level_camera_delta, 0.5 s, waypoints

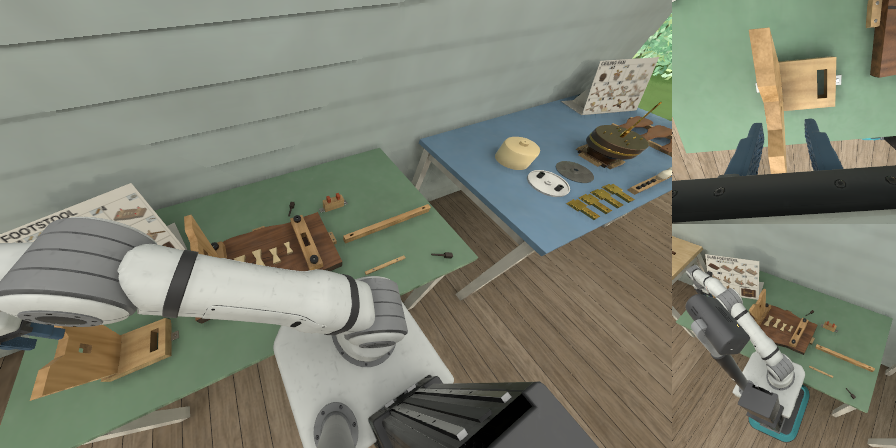R -622 527 81, 0 100 1, 92 -1 39, 41. Base. Camera 777, 0 81 59, 100 0 0

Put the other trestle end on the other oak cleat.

R489506489500499500500
